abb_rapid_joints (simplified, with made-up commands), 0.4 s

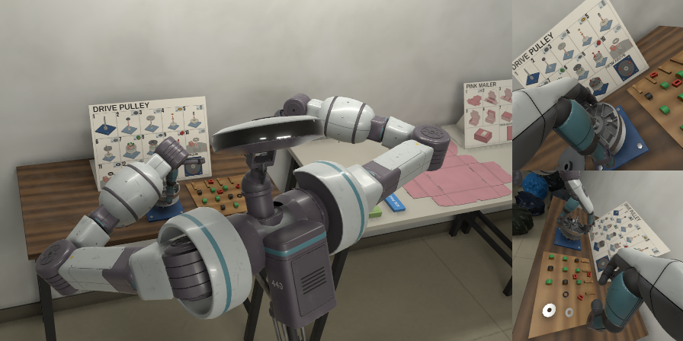R joints 126 89 -101 118 99 -51 -20, 595 -417 155, 1 -1 -100, 72 69 0, 19, tips 24 30 133, 25 86 135, 8 54 93. L joints 82 21 -61 115 30 -94 52, 668 -96 93, 1 1 -100, -95 31 -1, 101, tips 22 4 154, 30 -117 155, 5 -118 155. Torso joints 422. Camera -622 759 1326, 58 -57 -59, -62 -77 13
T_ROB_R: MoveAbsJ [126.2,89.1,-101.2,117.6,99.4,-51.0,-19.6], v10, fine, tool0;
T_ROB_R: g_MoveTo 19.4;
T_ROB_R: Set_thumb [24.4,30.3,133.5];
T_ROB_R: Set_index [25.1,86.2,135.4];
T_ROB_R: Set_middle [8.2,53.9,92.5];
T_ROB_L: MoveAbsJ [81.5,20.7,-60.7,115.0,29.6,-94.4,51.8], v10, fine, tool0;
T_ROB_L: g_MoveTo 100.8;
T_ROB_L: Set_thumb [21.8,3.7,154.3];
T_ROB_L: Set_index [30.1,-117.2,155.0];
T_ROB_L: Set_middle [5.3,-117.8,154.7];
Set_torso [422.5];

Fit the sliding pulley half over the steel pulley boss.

T_ROB_R: g_MoveTo 11.1;
T_ROB_R: Set_thumb [24.3,34.5,133.4];
T_ROB_R: Set_index [26.4,78.1,135.4];
T_ROB_R: Set_middle [8.2,53.8,92.5];
T_ROB_L: MoveAbsJ [81.6,20.6,-60.6,115.0,29.7,-94.5,51.8], v10, fine, tool0;
T_ROB_L: g_MoveTo 103.6;
T_ROB_L: Set_thumb [21.8,4.5,154.4];
T_ROB_L: Set_index [30.2,-119.5,154.9];
T_ROB_L: Set_middle [5.3,-119.8,154.7];
